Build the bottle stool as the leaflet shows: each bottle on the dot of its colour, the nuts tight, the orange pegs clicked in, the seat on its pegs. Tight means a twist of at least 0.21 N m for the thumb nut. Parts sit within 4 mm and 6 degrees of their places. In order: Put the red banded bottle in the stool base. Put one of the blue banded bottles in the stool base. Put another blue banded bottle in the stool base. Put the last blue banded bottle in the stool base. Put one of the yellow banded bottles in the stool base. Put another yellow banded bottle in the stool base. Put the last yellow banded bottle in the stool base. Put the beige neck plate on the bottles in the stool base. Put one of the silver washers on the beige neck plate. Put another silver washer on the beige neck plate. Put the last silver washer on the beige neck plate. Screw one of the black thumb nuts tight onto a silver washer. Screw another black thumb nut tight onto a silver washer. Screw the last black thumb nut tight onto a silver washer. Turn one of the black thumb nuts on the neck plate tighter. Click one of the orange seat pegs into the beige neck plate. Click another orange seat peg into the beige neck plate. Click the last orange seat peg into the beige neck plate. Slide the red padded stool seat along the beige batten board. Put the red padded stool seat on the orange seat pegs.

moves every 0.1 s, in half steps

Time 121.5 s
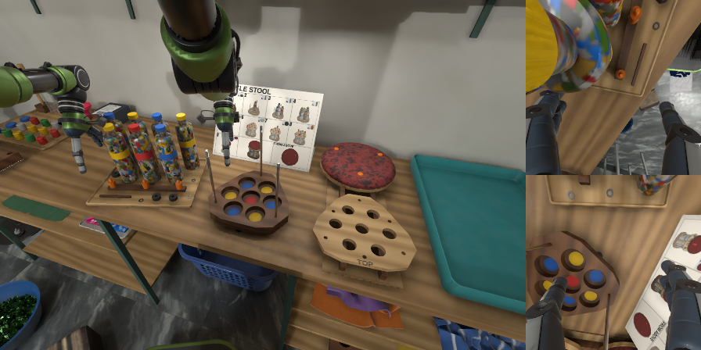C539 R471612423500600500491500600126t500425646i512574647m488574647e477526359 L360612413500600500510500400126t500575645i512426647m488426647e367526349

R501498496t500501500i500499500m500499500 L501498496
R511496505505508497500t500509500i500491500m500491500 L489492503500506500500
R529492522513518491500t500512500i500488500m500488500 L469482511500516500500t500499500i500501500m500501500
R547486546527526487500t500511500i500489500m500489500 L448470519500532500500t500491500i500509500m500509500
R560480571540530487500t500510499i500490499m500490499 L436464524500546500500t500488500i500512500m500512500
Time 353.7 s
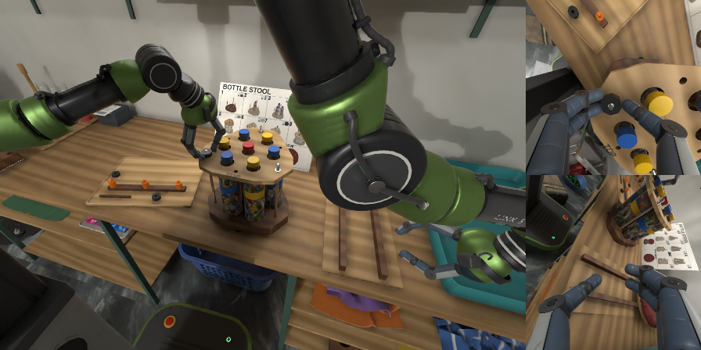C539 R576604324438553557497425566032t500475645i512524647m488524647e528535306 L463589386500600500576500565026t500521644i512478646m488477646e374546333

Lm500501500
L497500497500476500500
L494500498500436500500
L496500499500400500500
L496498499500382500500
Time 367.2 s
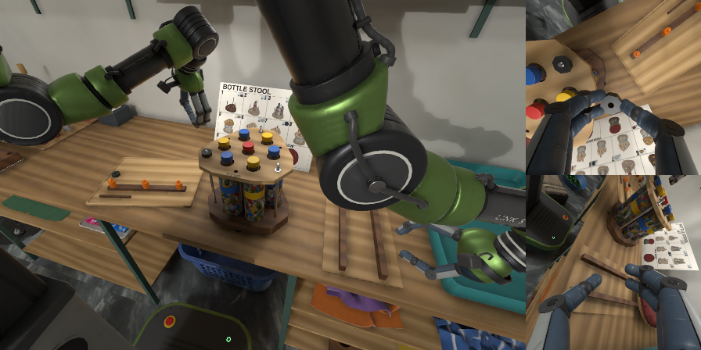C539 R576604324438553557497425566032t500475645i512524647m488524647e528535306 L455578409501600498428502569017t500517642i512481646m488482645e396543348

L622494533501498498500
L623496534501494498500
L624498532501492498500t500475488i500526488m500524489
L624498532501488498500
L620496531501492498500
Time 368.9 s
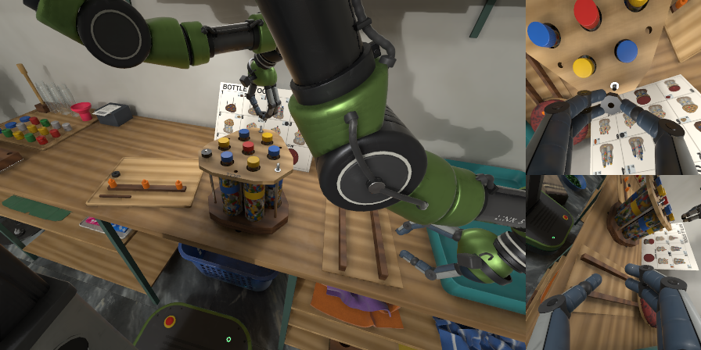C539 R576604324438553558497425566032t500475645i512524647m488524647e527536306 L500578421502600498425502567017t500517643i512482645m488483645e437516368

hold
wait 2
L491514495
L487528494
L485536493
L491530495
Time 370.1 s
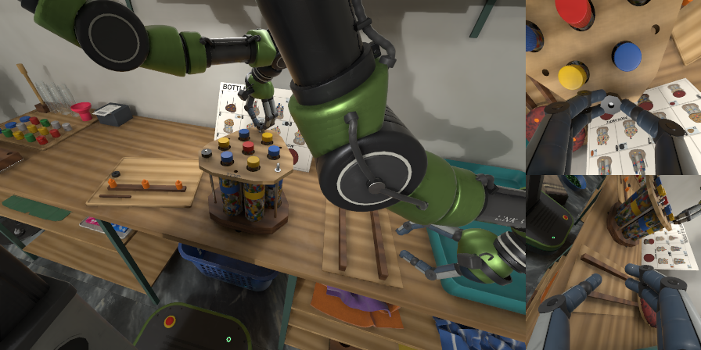C539 R576604324438553558497425566032t500475645i512524647m488524647e527536306 L499587420502600498425502567017t500517643i512482645m488483645e436517367

L496510499
L496506499
L496504499
hold
hold
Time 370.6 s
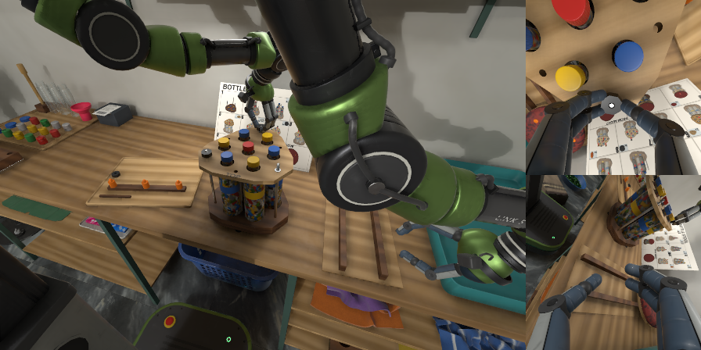C539 R576604324438553558497425566032t500475645i512524647m488524647e527536306 L499588420502600498426503567018t500517643i512482645m488483645e436517368

hold
L498500499502546501500
L499498497504592501500
L499498497506624502500t500475488m500522490
L499498497506634502500
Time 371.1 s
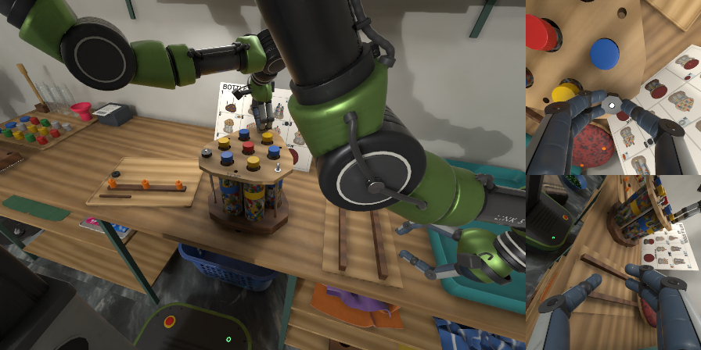C539 R576604324438553557497425566032t500475645i512524647m488524647e527536306 L499588420501600498469502595018t500518643i512483645m488484645e430524363

L499500497504638499500i500523489m500521491
L497500497503638499500
L497498497503636499500
L497498497503628497500t500480491i500518492m500517493
L496498499503594497500t500492497i500507498m500506498
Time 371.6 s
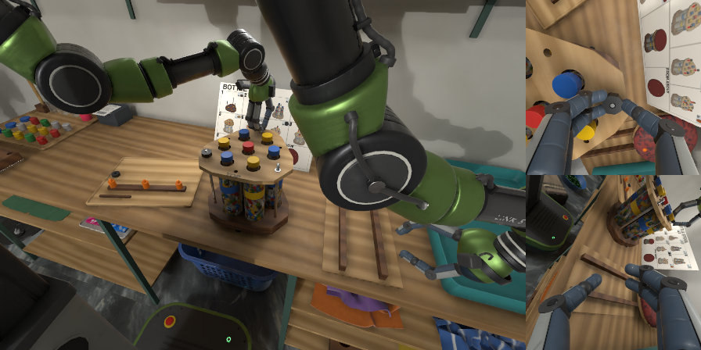C539 R576604324438553558497425566032t500475645i512524647m488524647e527536306 L499588420499600499563501578018t500519644i512483645m488484645e416534360

L496498499503546497500t500501500i500499500m500499500
L496498499501480498500t500501500i500498500m500498500
L496500499500424500500t500502500i500497500m500497500
L496500499500386500500
L496500501502370501500
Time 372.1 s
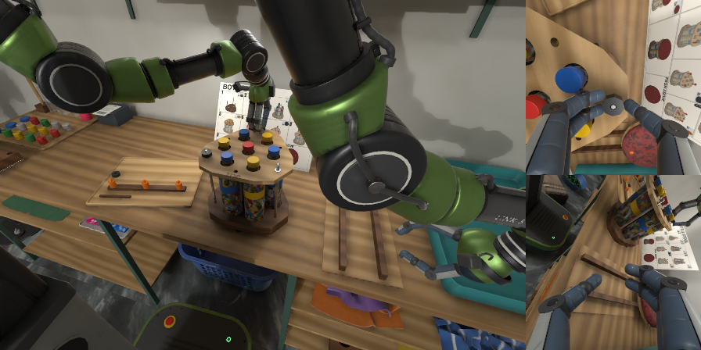C539 R576604324438553558497425566032t500475645i512524647m488524647e527536306 L499589420500600498532502595026t500523644i512480645m488480645e418533359

L498496499502366501500
L498496499502364501500
L498494499502362501500
L496496499502366501500t500503502i500499502m500499502
L496494499501400503500i500502502m500501502
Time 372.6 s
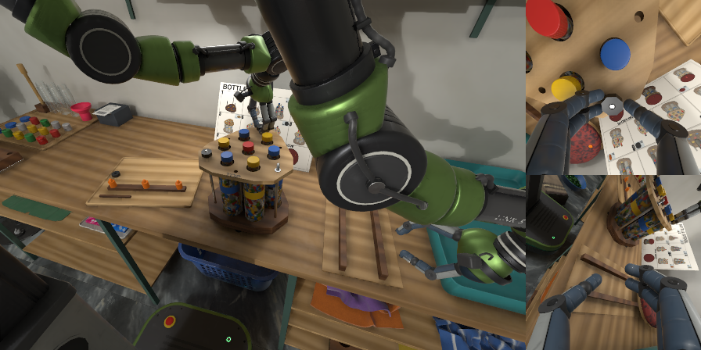C539 R576604324438553557497425566032t500475645i512524647m488524647e527536306 L499589420501600500437501577028t500524645i512478646m488479646e432522365

Lt500503501m500497501
L496496499499516502500t500496499i500502499m500502499
L496498499500576500500t500481493i500512495m500513495
L496498499500616500500t500470487i500522491m500523492
L496498499501632498500t500470484i500524489m500524490
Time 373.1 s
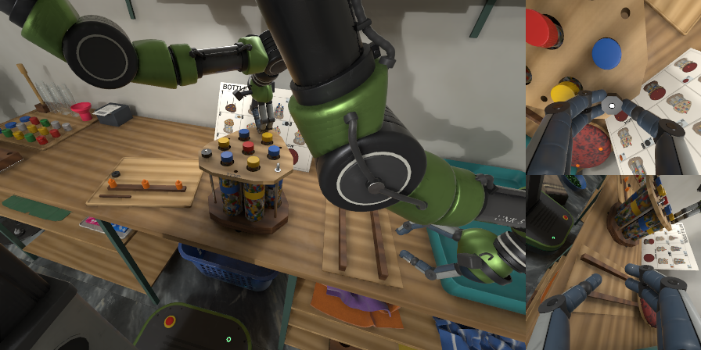C539 R576604324438553558497425566032t500475645i512524647m488524647e527536306 L499589420500600499465501594018t500518643i512483645m488483645e430524364

L497496497503636499500t500472485i500523490
L497496497503638499500t500473486
L497496497503636499500i500522491m500522491
L497496497503632497500t500476488i500519492m500520492
L497496497503600497500t500489496i500509497m500509497
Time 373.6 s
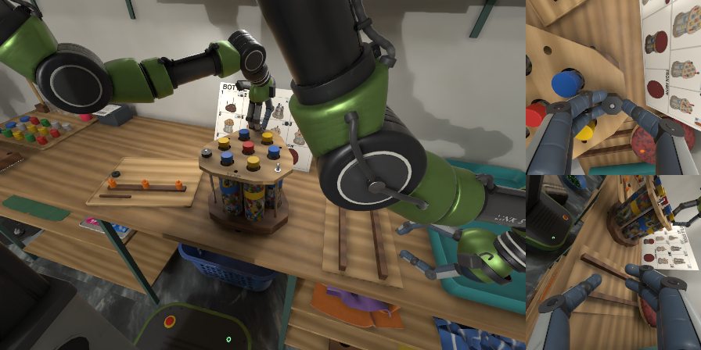C539 R576604324438553558497425566032t500475645i512524647m488524647e527536306 L499589420499600499561501579018t500518643i512483645m488483645e417534359

L496496499503558497500t500501500i500499500m500499500
L496496499501524496500t500501500i500498500m500498500
Lt500502500i500497500m500497500
hold
Li500498500m500498500
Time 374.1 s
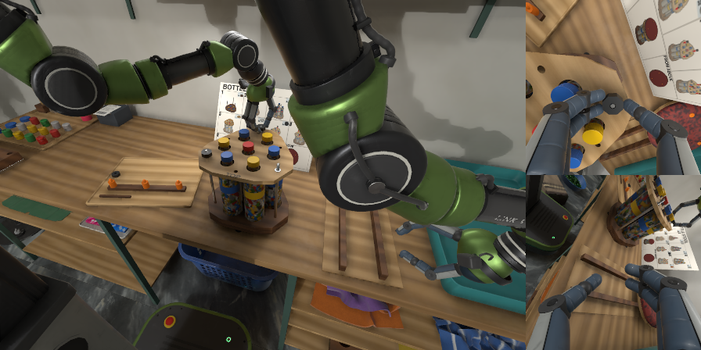C539 R576604324438553558497425566032t500475645i512524647m488524647e527536306 L499589420500600500573500568025t500522644i512480646m488480646e414535360

hold
L499498497500498500500
L498498499500468500500
L498498499499426502500
L498498499500390500500
L498498499500372500500
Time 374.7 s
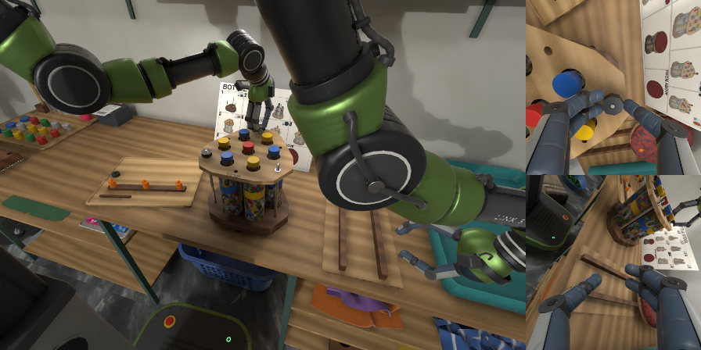C539 R576604324438553557497425566032t500475645i512524647m488524647e527536306 L499589420500600499545501589026t500522644i512479646m488479646e417533359

L497498501502366501500
L497498501502364501500
L496496499502364501500i500498500m500499500
L496496499501364503500t500502501i500498501m500499501
L494496498501392503500t500499502m500503501
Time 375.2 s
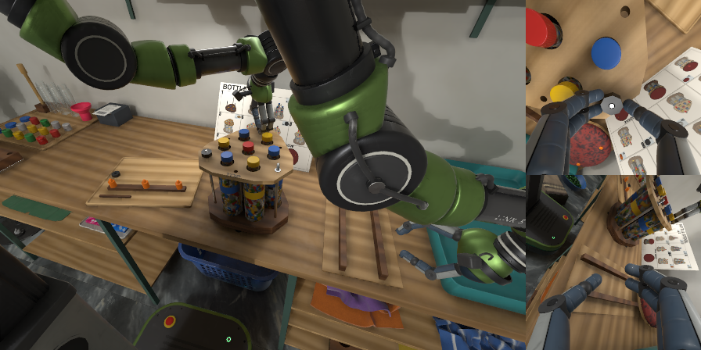C539 R576604324438553557497425566032t500475645i512524647m488524647e527536306 L499589420501600500447501585027t500522644i512478646m488478646e432522364

L496496499499436502500i500499501
L496496499499502502500t500497501i500499500m500504500
L496496499500566500500t500496499i500504499m500503499
L497498497500610500500t500486494i500513496m500511496
L495498496500630500500t500478490i500520494m500517494
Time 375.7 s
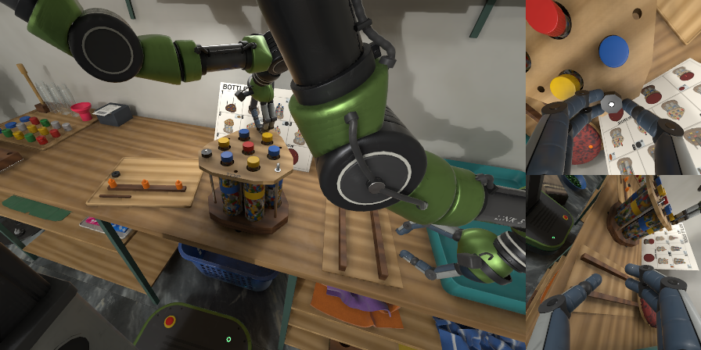C539 R576604324438553557497425566032t500475645i512524647m488524647e527536306 L499589421500600499453501588021t500519645i512479646m488482646e431523364

L497498497500636500500m500517494
L497496497503638499500
L496496499503636497500t500481492i500515495
L496496499503634497500t500482493i500513496m500514495
L496496501503608497500t500491497i500507498m500507498
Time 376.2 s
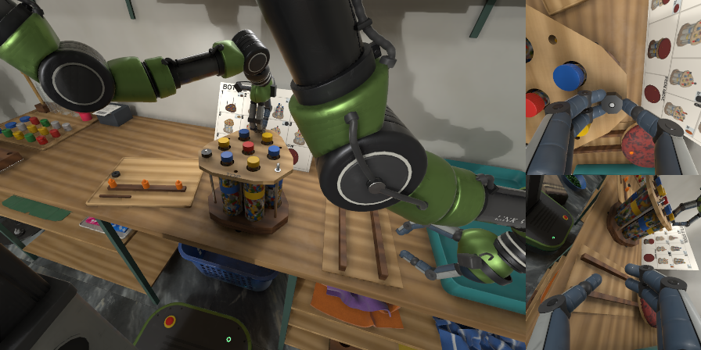C539 R576604324438553558497425566032t500475645i512524647m488524647e527536306 L500589420499600499551502586019t500518644i512482646m488484646e417533360

L496496501503566497500t500499500i500501500m500501500
L496496501501506496500t500501500i500499500m500499500
L493498502501444498500t500502500i500497500m500498500
L495498503498400499500t500503499i500496499m500497499
L496498501500376500500t500503500i500496500m500497500
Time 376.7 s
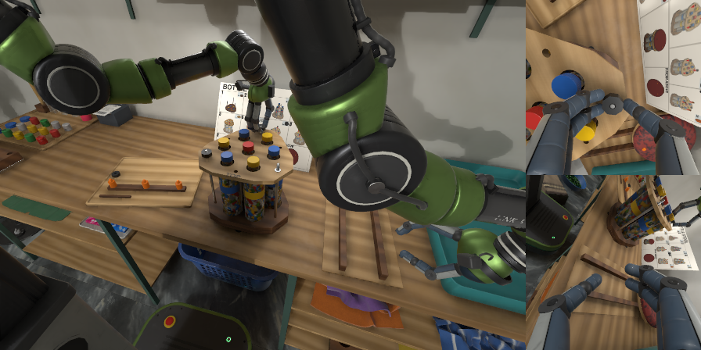C539 R576604324438553558497425566032t500475645i512524647m488524647e527536306 L499589420500600499549501587025t500522645i512479646m488480646e417533359

L498496499502366501500t500503500i500498500m500497500
L498498499502364501500t500501500
L498496499502362501500m500498500
L496496499501362503500
L496496499501384503500t500497501i500504501m500504501
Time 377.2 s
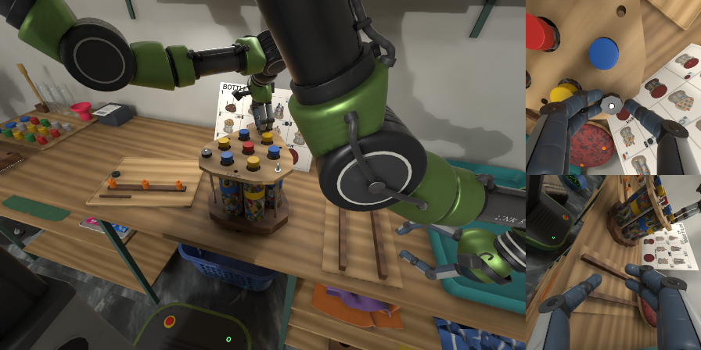C539 R576604324438553557497425566032t500475645i512524647m488524647e527536306 L499589420501600499450501587030t500524645i512477646m488477646e431523364

L494496498499426502500
L494496498499488502500t500497501i500504500m500504500
L497496497500554500500t500498499m500502499
L499498497500602500500t500492497i500508497m500507497
L497498497500628500500t500488495i500511496m500510496
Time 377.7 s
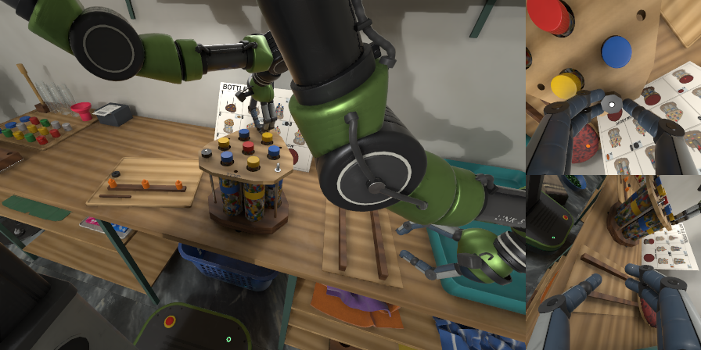C539 R576604324438553557497425566032t500475645i512524647m488524647e527536306 L499589421501600499449501586023t500520645i512480647m488481646e432522364

L496498499502636501500t500484493i500513495m500512495
L496496499503638499500t500481491i500515494m500514494
L496496499503636499500t500480491i500516494m500515494
L496496499503634497500t500478490i500518493m500516494
L496494499503616497500t500487495i500511496m500510497
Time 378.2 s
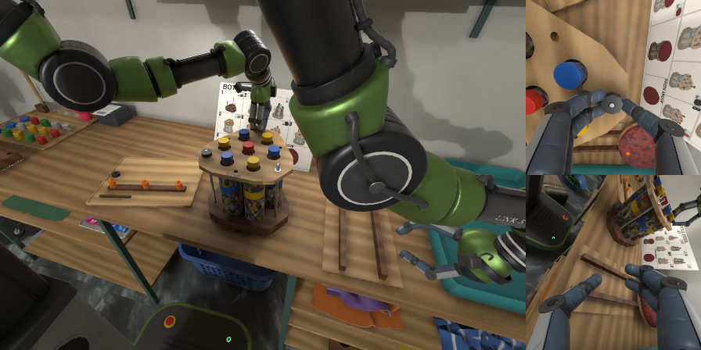C539 R576604324438553558497425566032t500475645i512524647m488524647e527536306 L500589420499600499547502588019t500518644i512481646m488483645e418533360

L496494501503576497500t500498500i500502500m500502500
L496494501501536496500t500501500i500499500m500499500
Lt500502500i500498500m500497500
Lt500503499i500497499m500497499
Li500497500
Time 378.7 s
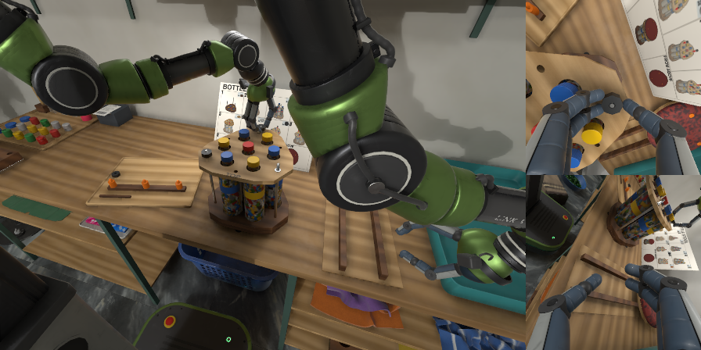C539 R576604324438553558497425566032t500475645i512524647m488524647e527536306 L499589420500600500573500568025t500522644i512479646m488480646e414534360

hold
Lt500499500
Lt500499500
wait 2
L497498497t500502501i500499500m500498501
Lt500503501m500497501
Lt500503501i500498500m500497501
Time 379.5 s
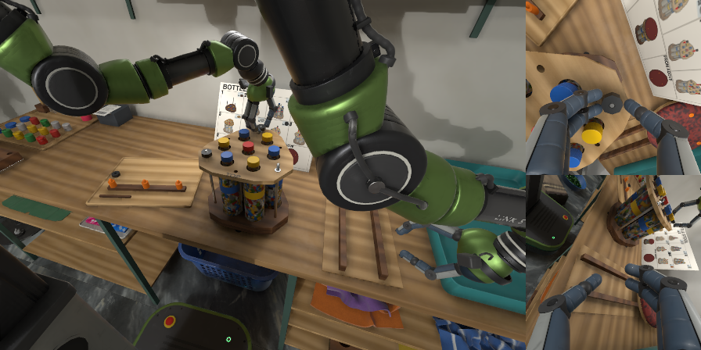C539 R576604324438553558497425566032t500475645i512524647m488524647e527536306 L499588420501600500573500568031t500524645i512476646m488477646e414535360

Lt500502501
Lm500498501
L498498499500498500500
L496500499500466500500t500501500m500499500
L496500501500422500500
L496500499499388502500
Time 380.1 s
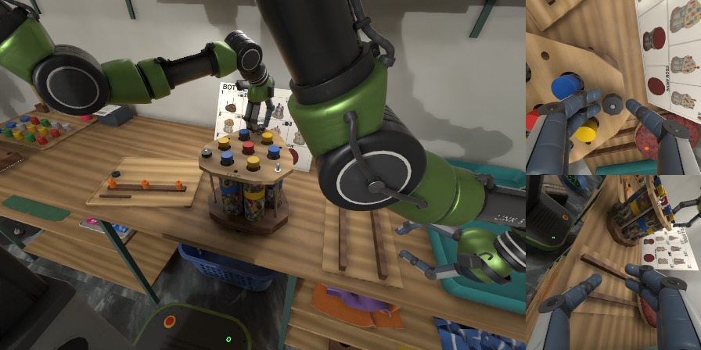C539 R576604324438553557497425566032t500475645i512524647m488524647e527536306 L499589420500600499552501586034t500526645i512475646m488475647e415534359

L498498499500372500500
L499498502502366501500
L497498501502362501500
L496496501501362503500
L496496499501364503500t500499500i500501500m500501500
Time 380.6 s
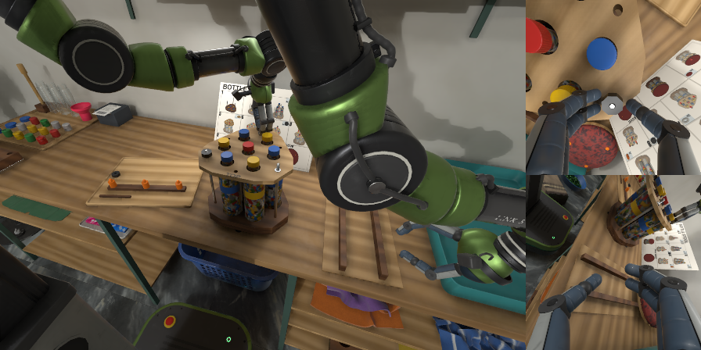C539 R576604324438553558497425566032t500475645i512524647m488524647e527536306 L499589420501600499454502589034t500526645i512475646m488475646e429525363

L494494500501396503500t500496500i500504500m500505500
L494494498501442503500
L494496498499510502500t500496500i500504500m500505500
L497498497500572500500t500496500i500504500m500504500
L497498497500612500500t500495499i500504499m500504499
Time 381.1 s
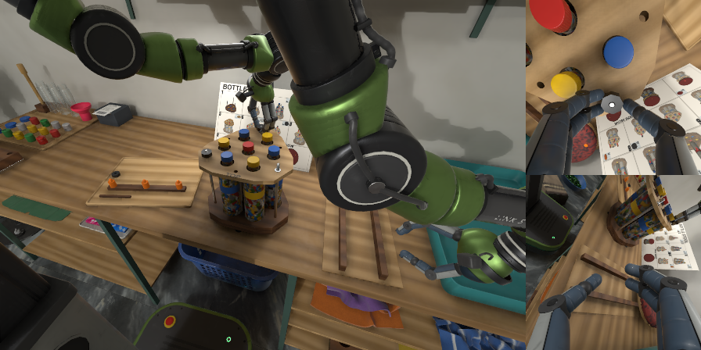C539 R576604324438553557497425566032t500475645i512524647m488524647e527536306 L499589420501600499446501584024t500521645i512479647m488481646e434520365

L496498499502630501500t500485494i500512496m500511496
L498498499502636501500t500478489i500518493m500517493
L498498499503638499500t500479490i500515494
L498496499501636498500t500479491i500516495m500517494
L497496497501634496500
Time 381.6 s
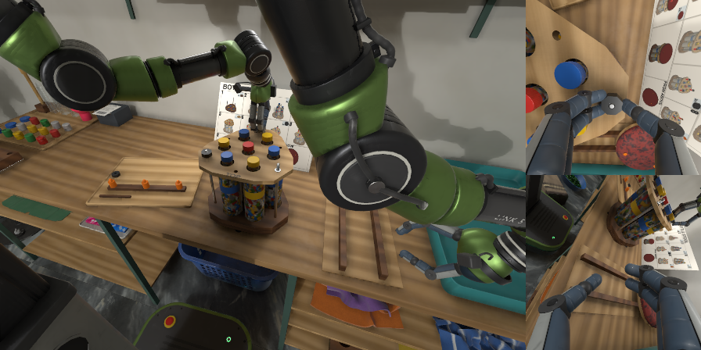C539 R576604324438553557497425566032t500475645i512524647m488524647e527536306 L499589420499600498544502590018t500518644i512482645m488483646e419532360

L498496499503604497500t500490497i500508498m500508498
L496496499504562495500t500500499i500499500m500499500
L496496501501498496500t500501500i500498500m500498500
L496498501501438498500t500502500i500497500m500497500
L496498501500394500500t500502500i500497500m500497500
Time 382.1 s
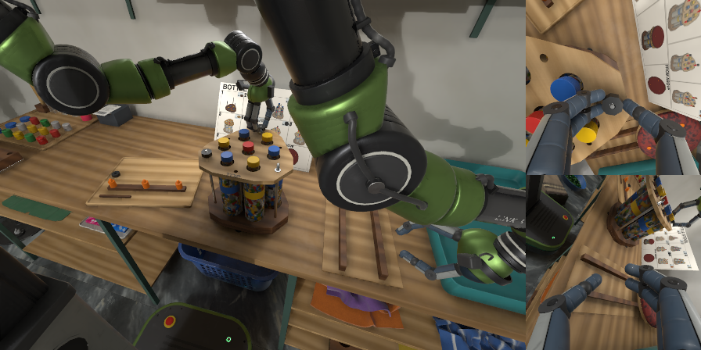C539 R576604324438553558497425566032t500475645i512524647m488524647e527536306 L499589420500600499555501584024t500521644i512480646m488480646e415534359

L498498499500374500500
L498496499500366500500t500501499
L498496499502364501500
L496496499502362501500m500498500
L496496499501362503500t500501501i500499500
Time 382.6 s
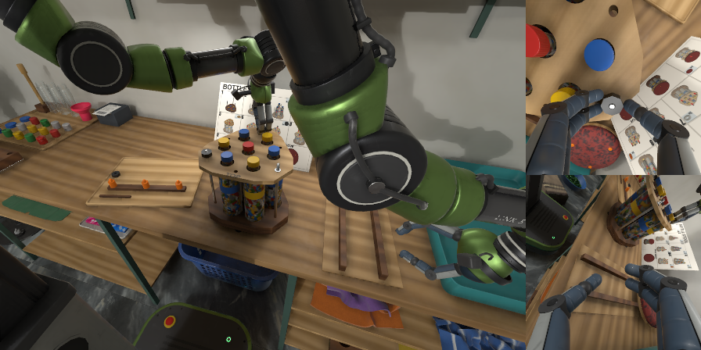C539 R576604324438553557497425566032t500475645i512524647m488524647e527536306 L499589420501600499458501591028t500523643i512478646m488478646e428526362

L496496501501388503500t500499502i500504500m500504500
L496496499499432502500t500499502
L494496498499496502500t500497501
L496496499500560500500t500498500i500501500m500501500
L496498499500606500500t500489496i500509497m500508497
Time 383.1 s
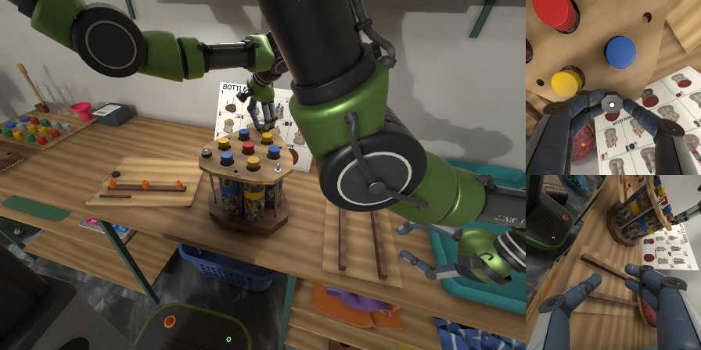C539 R576604324438553557497425566032t500475645i512524647m488524647e527536306 L499589421501600499443501582023t500521645i512479647m488481646e434519366

L497498497500628500500t500480491i500516494m500515494
L497498497502636501500i500517494m500515494
L497496497503638499500t500480491i500517494m500516494
L497496497503638499500i500517494m500516494
L496496499503634497500t500480491
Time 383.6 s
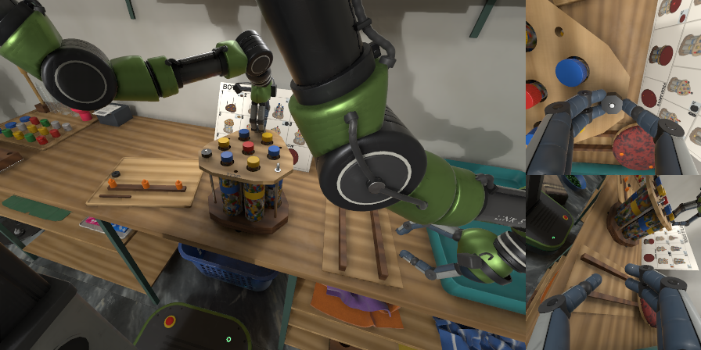C539 R576604324438553558497425566032t500475645i512524647m488524647e527536306 L500589420499600499540502592018t500518644i512482646m488483645e420532360

L496496499503612497500t500489496i500509497m500509497
L496496501501570496500t500499500i500501500m500501500
L496496501501534496500t500501500i500498500m500498500
Lt500502500i500497500m500497500
Lt500503500i500496500m500496500
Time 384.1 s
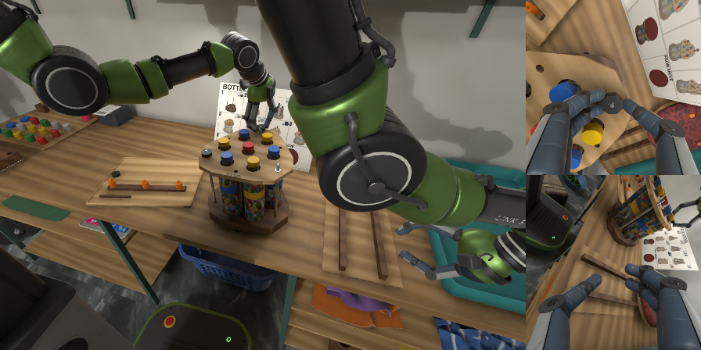C539 R576604324438553558497425566032t500475645i512524647m488524647e527536306 L499589420500600500573500568024t500521645i512479646m488480646e414535360

Li500497500
hold
hold
L498498499500456500500
L496498501499412502500
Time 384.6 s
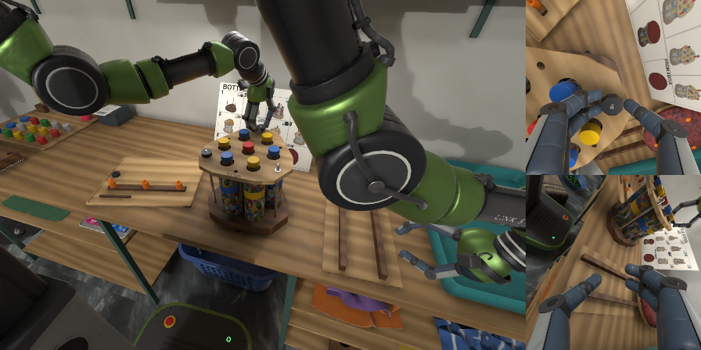C539 R576604324438553557497425566032t500475645i512524647m488524647e527536306 L499589421500600499564500577029t500523645i512477646m488478646e414534360

L497498501500380500500
L497498501500368500500m500499500
L498496499502364501500t500502500i500499500m500498500
L498496499501362503500
L496496499501362503500i500498500m500498500
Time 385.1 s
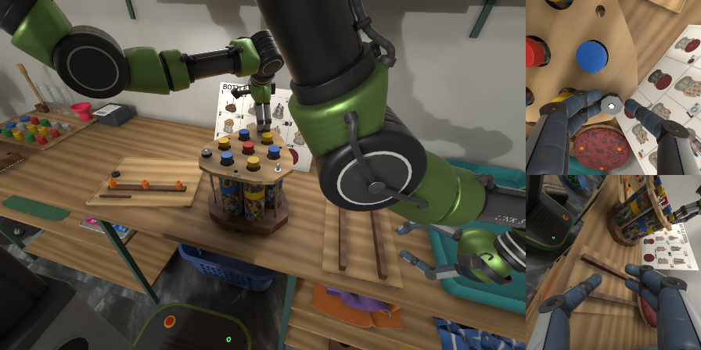C539 R576604324438553558497425566032t500475645i512524647m488524647e527536306 L499589421501600499470502595031t500525645i512476646m488476646e426527362

L494496500501368503500t500498501i500503501m500503501
L494496500501404503500t500497501i500504501
L494496498501454503500t500496500i500505500m500504500
L497496497499522502500t500499500i500501500m500501500
L497496497500582500500t500494498i500507498m500506498
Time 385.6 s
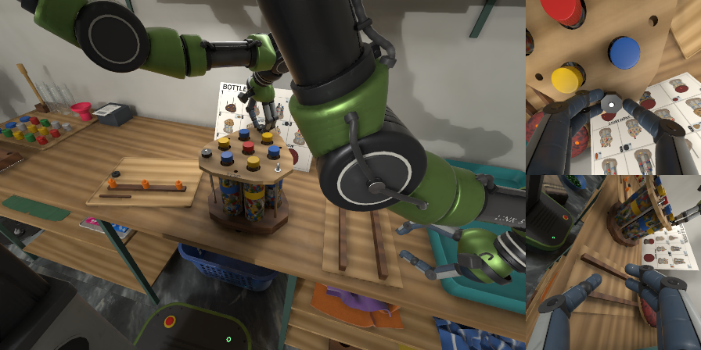C539 R576604324438553557497425566032t500475645i512524647m488524647e527536306 L499589421501600500435501576026t500522645i512478647m488479647e436518367

L496498499500618500500t500484494i500514495m500513496
L496498499500632500500t500474488i500523491m500521492
L496498499503636499500t500475488m500520492
L496498499503638499500t500477489
L494496498503636497500t500479491i500520493m500517494
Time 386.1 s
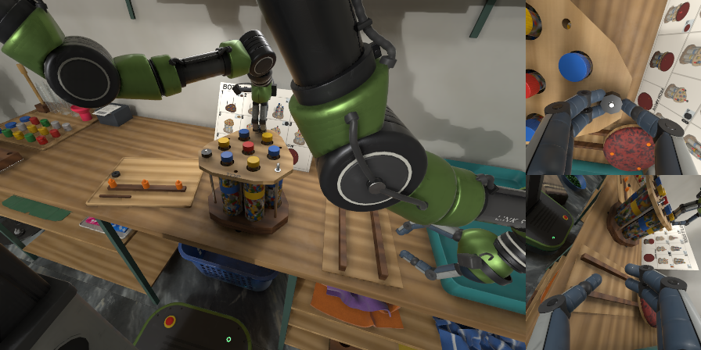C539 R576604324438553558497425566032t500475645i512524647m488524647e527536306 L500589420499600498529502596019t500518644i512481646m488483646e421531360

L494496500503630497500t500483493i500516494m500514495
L495496503503596497500t500492497i500507498m500506498
L495496503t500500499i500499500m500499500
L493496502501486498500t500501500i500498500m500498500
L493498502500428500500t500502500i500497500m500498500
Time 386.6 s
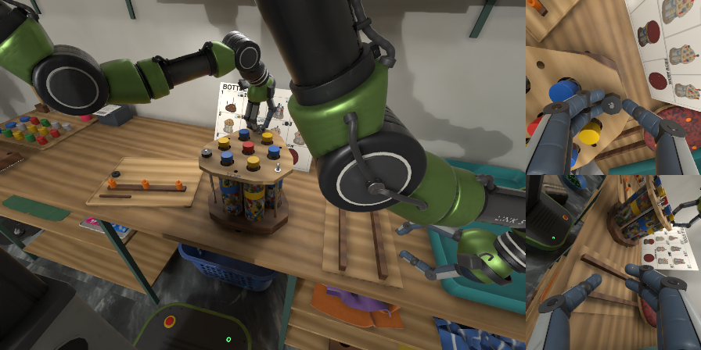C539 R576604324438553558497425566032t500475645i512524647m488524647e527536306 L499589420500600500565500576024t500521644i512479646m488480646e415534360

L496498501500388500500t500502500i500496500m500497500
L498498499500370500500t500502500i500497500
L500496500502364501500m500499499
L498496499502364501500m500499499
L498496499502364501500t500502501i500499500m500498500
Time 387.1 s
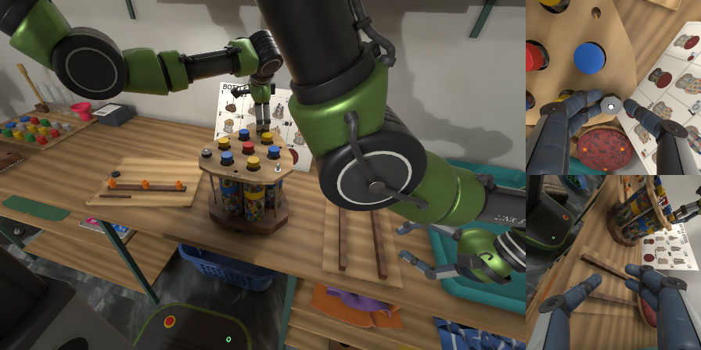C539 R576604324438553557497425566032t500475645i512524647m488524647e527536306 L499589421501600499474501597029t500523644i512476647m488477646e426528362

L496496499501364503500t500501501i500502500m500500501
L494496500501394503500t500497501i500505500m500503501
hold
L494496498499510502500t500498500i500502500m500502500
L497496497500572500500t500492497i500507498m500506498
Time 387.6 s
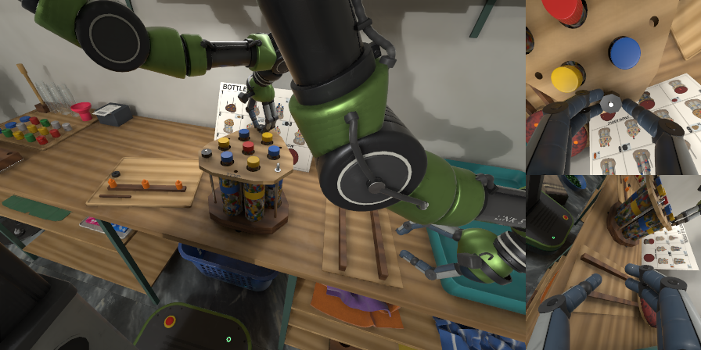C539 R576604324438553557497425566032t500475645i512524647m488524647e527536306 L499589421501600500433501574025t500520645i512478647m488479647e436517367

L497498497500612500500t500483492i500515494m500514494
L496498499500630500500t500478489i500519492m500517493
L496498499502636501500i500520492
L496496499503638499500t500478489i500521491m500517493
L494496498503636497500t500477489i500523491m500518493
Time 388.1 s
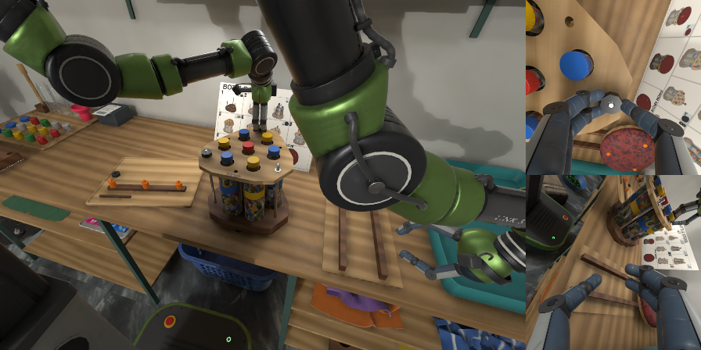C539 R576604324438553558497425566032t500475645i512524647m488524647e527536306 L500589420499600498524502597018t500517643i512480646m488483645e422530360

L494496498503634497500m500519493
L494494500503604497500t500488495i500511496m500509497
L496496501503562497500t500500499i500499500m500499500
L495496503t500501500i500498500m500498500
Lt500502500i500497500m500497500
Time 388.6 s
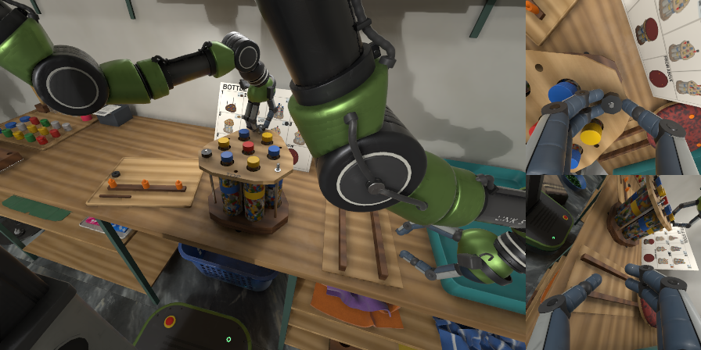C539 R576604324438553558497425566032t500475645i512524647m488524647e527536306 L499589420500600500573500569023t500519644i512478646m488481646e414534360

Lt500502500m500498500
hold
hold
L498498499500494500500m500500499
L496498499500458500500
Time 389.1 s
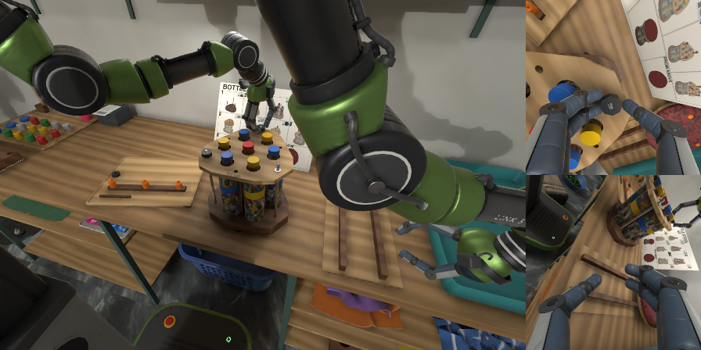C539 R576604324438553557497425566032t500475645i512524647m488524647e527536306 L499589421500600500571500570026t500521644i512476646m488478645e414534360

L494500498500416500500
L496500499500384500500
L498498499500370500500
L498496499502364501500
L497496501502362501500m500501500
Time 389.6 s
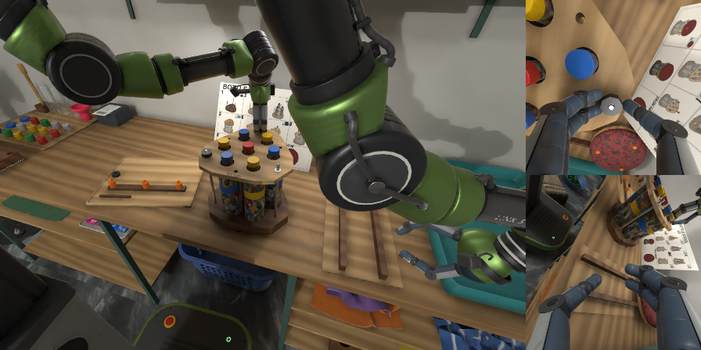C539 R576604324438553558497425566032t500475645i512524647m488524647e527536306 L499589421501600499490501600027t500521644i512476646m488478645e423530361

L496496499501362503500
L496496499501368503500t500501502i500502501m500500502
L494494498501404503500t500499502i500504501m500501502
L494494498499452502500i500504500m500502501
L494496498499522502500t500499500i500502499m500501500
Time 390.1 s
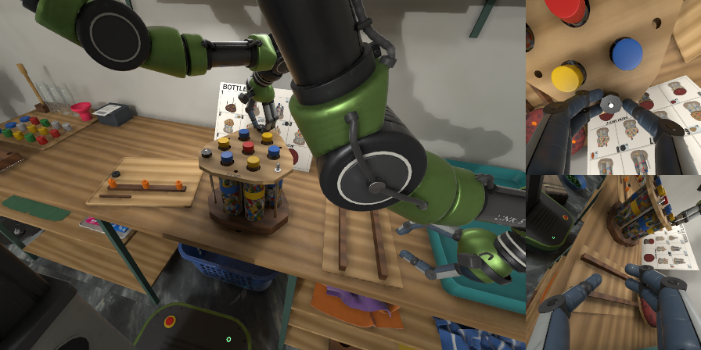C539 R576604324438553557497425566032t500475645i512524647m488524647e527536306 L499589421501600500427500569025t500521645i512478647m488479647e436517367

L496498499500582500500t500490496i500509497m500508497
L496498499500620500500t500481491i500517493m500515494
L496498499500634500500t500476488i500522492m500519493
L496496499503636499500t500478489m500517493
L496496499503636499500t500477489i500521492m500519493
